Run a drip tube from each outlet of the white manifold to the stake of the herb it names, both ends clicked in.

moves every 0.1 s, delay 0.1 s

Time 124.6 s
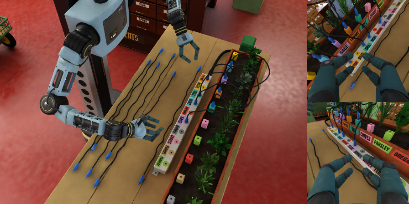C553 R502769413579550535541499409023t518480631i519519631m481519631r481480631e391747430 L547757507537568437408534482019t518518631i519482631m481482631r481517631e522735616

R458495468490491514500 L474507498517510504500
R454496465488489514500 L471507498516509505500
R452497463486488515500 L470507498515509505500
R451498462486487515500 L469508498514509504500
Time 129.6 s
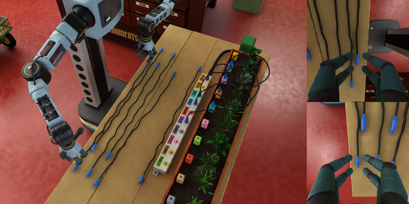C553 R416783383501600502590500456023t518480631i519519631m481519631r481480631e378720449 L490783535500600499411500545019t518518631i519482631m481482631r481517631e521737605

R499521502 L499522502
R499513501 L498514502
R499507501 L498508502
R500505502 L498506503
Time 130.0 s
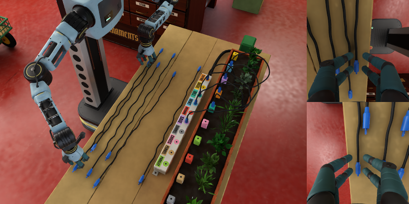C553 R416792383501600502590500456023t518480631i519519631m481519631r481480631e379721449 L489792536499600499411500545019t518518631i519482631m481482631r481517631e520740607

R499505502 L498506502
R499505502 L499506502
R499505501 L499506501
hold
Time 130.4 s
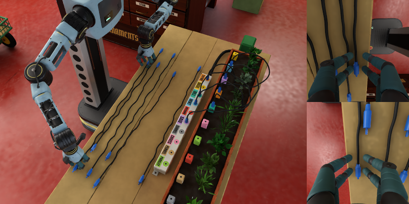C553 R416794384501600502590500456023t518480631i519519631m481519631r481480631e380721448 L489794536500600499411500545019t518518631i519482631m481482631r481517631e519741607

Rr500501500
Rm500501500 Lr500501500
hold
hold
Rt500505500i500496500m500496500r500504500 Lt500496500i500504500m500504500r500496500
